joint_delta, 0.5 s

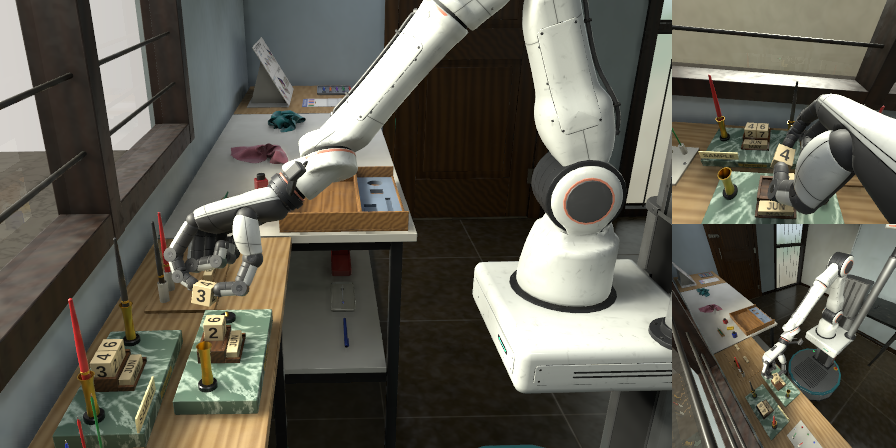R joints 5 10 130 -47 -23 85, 648 71 124, 25 47 -85, 95 -27 13, 12, tips 24 43 154, 26 88 156, 9 64 89, -14 61 80, -31 59 72. Torso joints 478. Base. Camera 458 903 592, -2 -92 -39, -100 2 -1

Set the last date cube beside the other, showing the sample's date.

R459550434118558723488t501510497i501490496m500500500r500500500l501500500
